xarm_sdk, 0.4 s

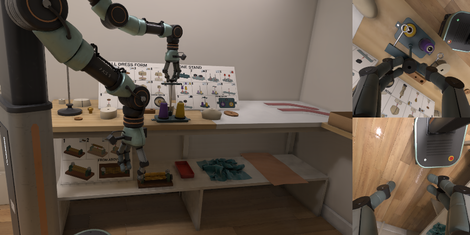R 113 -246 766, 0 0 -100, 0 100 0, 59, tips 0 -39 145, 12 38 146, -12 38 146. L 619 153 974, 0 0 -100, -99 -12 0, 29, tips 0 24 145, 12 -22 146, -12 -22 146. Base. Camera -308 -862 1151, 67 69 -27, 73 -68 6
right.set_servo_cartesian([113.2, -246.4, 766.4, 179.9, -0.1, -180.0])
right.set_gripper_position(400)
right.move_thumb(0.0, -38.9, 145.4)
right.move_index(11.5, 37.6, 146.4)
right.move_middle(-11.5, 37.6, 146.4)
left.set_servo_cartesian([618.7, 153.1, 973.8, 180.0, -0.2, -82.9])
left.set_gripper_position(193)
left.move_thumb(0.0, 23.5, 145.4)
left.move_index(11.5, -22.1, 146.2)
left.move_middle(-11.5, -22.4, 146.3)
base.move(0.0, 0.0, 0.0)

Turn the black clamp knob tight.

right.set_servo_cartesian([113.4, -246.5, 766.4, 180.0, -0.1, -180.0])
right.set_gripper_position(403)
right.move_thumb(0.0, -39.2, 145.5)
right.move_index(11.5, 37.9, 146.4)
right.move_middle(-11.5, 37.9, 146.4)
left.set_servo_cartesian([620.1, 151.8, 973.5, 179.9, -0.1, -31.6])
left.set_gripper_position(194)
left.move_thumb(0.0, 23.4, 145.4)
left.move_index(11.5, -21.7, 146.1)
left.move_middle(-11.5, -21.6, 146.2)
